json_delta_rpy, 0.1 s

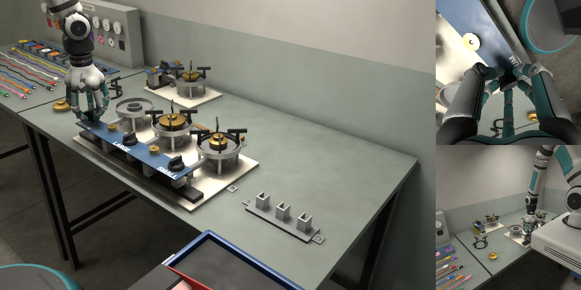R 421 -124 99, -1 0 -100, -1 100 0, 35, tips 0 -25 147, 25 -8 147, 16 21 147, -15 21 147, -24 -8 147. Base. Camera -98 -1058 589, 65 56 -51, 65 -76 0

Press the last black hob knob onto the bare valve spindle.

{"arm": {"position": {"x": -0.2, "y": -0.1, "z": -1.4}, "grip": 0.13}}
